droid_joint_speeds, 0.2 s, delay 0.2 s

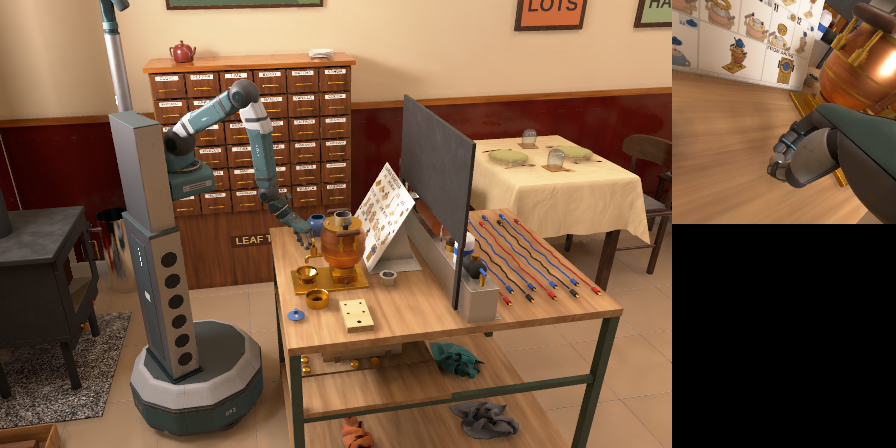R joints 60 50 125 -34 20, 323 -397 44, 21 6 -98, 25 -97 0, 12, tips 15 33 124, 21 60 125, 4 60 125. Torso joints 703. Base. Camera -712 -1845 974, 57 70 -43, 77 -64 -1

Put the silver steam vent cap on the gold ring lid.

[0.00, 0.00, 0.00, 0.00, 0.00, 1.00, 0.000, 0.000, 0.000, 0.000, 0.000, 0.000, 0.000, 0.000, 0.000, 0.000, 0.000, 0.000, 0.00]
